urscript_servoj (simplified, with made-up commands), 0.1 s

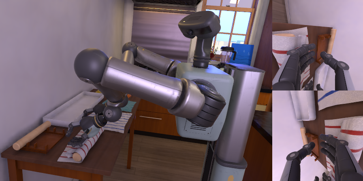R joints 111 15 -124 123 -70 -47 18, 576 -86 86, 78 0 -63, -63 -1 -78, 14, tips 0 -16 145, 23 14 147, 0 15 147, -23 15 147. L joints 110 16 -123 124 -73 -49 20, 573 85 86, 79 -1 -62, 62 1 79, 14, tips 0 17 145, 23 -15 147, 0 -15 147, -23 -15 147. Torso joints 683. Base. Camera 210 829 545, 12 -96 -27, -99 -14 8
right: servoj([1.9434, 0.2660, -2.1694, 2.1528, -1.2192, -0.8173, 0.3176])
right: rq_move(227)
right: set_thumb([0.000, -0.016, 0.145])
right: set_index([0.023, 0.014, 0.147])
right: set_middle([0.000, 0.015, 0.147])
right: set_ring([-0.023, 0.015, 0.147])
left: servoj([1.9121, 0.2788, -2.1388, 2.1632, -1.2662, -0.8516, 0.3442])
left: rq_move(227)
left: set_thumb([0.000, 0.017, 0.145])
left: set_index([0.023, -0.015, 0.147])
left: set_middle([0.000, -0.015, 0.147])
left: set_ring([-0.023, -0.015, 0.147])
set_torso([0.683])
set_base([0.000, 0.000, 0.0000])

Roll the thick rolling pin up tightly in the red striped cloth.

right: servoj([1.9536, 0.2486, -2.1529, 2.2003, -1.2781, -0.7734, 0.4036])
right: set_index([0.023, 0.015, 0.146])
right: set_middle([0.000, 0.015, 0.146])
left: servoj([1.9535, 0.2481, -2.1590, 2.2144, -1.2764, -0.7995, 0.4225])
left: rq_move(226)
left: set_index([0.023, -0.015, 0.146])
left: set_middle([0.000, -0.015, 0.146])
left: set_ring([-0.023, -0.016, 0.146])
set_base([0.000, 0.000, 0.0001])
